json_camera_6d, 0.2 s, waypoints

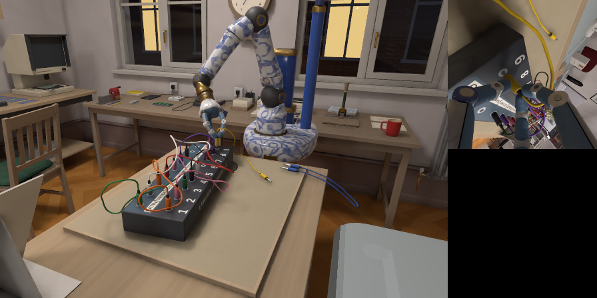R -26 -53 1107, 26 88 -39, 26 -45 -85, 13, tips 0 -27 147, 7 3 147, -8 3 146. Base. Camera 478, 1 -93 -36
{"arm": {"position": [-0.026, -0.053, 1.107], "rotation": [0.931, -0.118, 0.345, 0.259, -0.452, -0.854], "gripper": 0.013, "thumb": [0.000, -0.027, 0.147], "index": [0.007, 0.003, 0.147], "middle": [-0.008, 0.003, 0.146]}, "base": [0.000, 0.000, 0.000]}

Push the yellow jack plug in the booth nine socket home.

{"arm": {"position": [-0.027, -0.052, 1.108], "rotation": [0.931, -0.118, 0.344, 0.259, -0.451, -0.854], "gripper": 0.015, "thumb": [0.000, -0.026, 0.147], "index": [-0.012, -0.004, 0.135], "middle": [0.010, -0.003, 0.136]}, "base": [0.000, 0.000, 0.000]}
